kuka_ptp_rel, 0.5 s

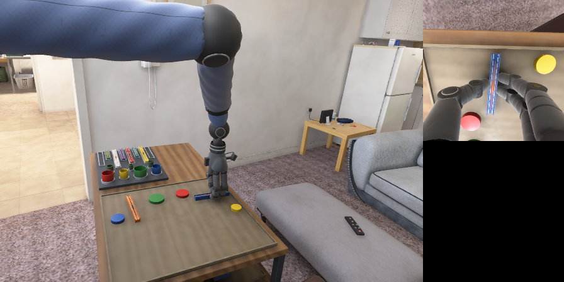R joints 93 46 -126 80 -57 8 -106, 823 -479 33, 0 1 -100, -62 -78 0, 14, tips 0 -19 176, 15 18 178, -15 17 178. Torso joints 795. Base. Camera -41 -923 616, 82 45 -35, 49 -87 5

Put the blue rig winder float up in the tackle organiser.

PTP_REL {A1 0.68, A2 -0.61, A3 1.28, A4 0.60, A5 -1.94, A6 -0.19, A7 4.20}
GRIP(0.0)
SET_index({index_x 0.0, index_y -1.1, index_z -0.2})
